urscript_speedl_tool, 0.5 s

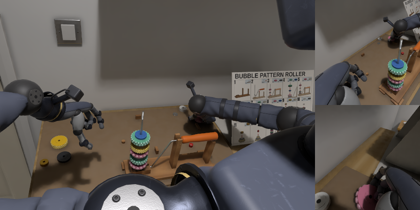R 263 655 842, -18 89 42, 92 0 39, 34, tips 16 13 109, 15 81 109, 6 43 74, -10 40 66, -22 39 60. L -118 459 475, 45 89 -9, -19 -1 -98, 44, tips 15 -6 121, 15 -87 122, 6 -43 74, -10 -40 66, -21 -39 59. Base. Camera 670, 7 58 81, 99 -11 0

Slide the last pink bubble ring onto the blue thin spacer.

speedl(in_tool([0.024, -0.062, -0.138, 0.14, 0.00, -0.28]), a=5) # right
rq_move(206) # right
set_thumb([0.001, 0.025, -0.001]) # right
set_index([0.003, -0.022, -0.004]) # right
set_middle([0.000, 0.000, -0.012]) # right
set_ring([0.000, 0.000, -0.008]) # right
set_little([0.002, 0.001, -0.009]) # right
speedl(in_tool([0.000, 0.000, 0.000, 0.00, 0.00, 0.00]), a=5) # left
rq_move(135) # left
set_thumb([0.000, 0.000, 0.000]) # left
set_index([0.000, 0.000, 0.000]) # left
set_middle([0.000, 0.000, 0.000]) # left
set_ring([0.000, 0.000, 0.000]) # left
set_little([0.000, 0.000, 0.000]) # left
set_base([0.000, 0.000, 0.000])
